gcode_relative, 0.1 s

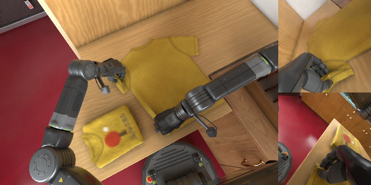R 303 47 827, 0 0 -100, -17 98 0, 6, tips 15 35 125, 21 55 126, 4 56 126, -12 55 122, -28 58 109. L 591 166 826, 0 -1 -100, -35 94 -1, 15, tips 15 -30 125, 21 -61 126, 4 -60 125, -12 -60 122, -28 -62 109. Base. Camera 245 159 1532, 33 -8 -94, -33 -94 -3

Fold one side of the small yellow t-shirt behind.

T1 G91 G1 X0.1 Y-1.1 Z0.1 A0.0 B0.0 C0.0 S0.0
T1 M100 (thumb) 0.1 2.0 0.1
T1 M100 (index) 0.1 -2.2 -0.7
T1 M100 (middle) 0.0 -1.8 0.1
T1 M100 (ring) 0.0 -1.8 0.1
T1 M100 (little) -0.1 -2.0 0.0
T2 G91 G1 X0.5 Y-1.2 Z0.0 A0.0 B0.0 C0.0 S5.1
T2 M100 (thumb) -0.3 -1.5 0.0
T2 M100 (index) 0.0 1.7 0.1
T2 M100 (middle) 0.0 1.4 0.0
T2 M100 (ring) 0.0 1.5 0.0
T2 M100 (little) 0.0 2.1 0.0
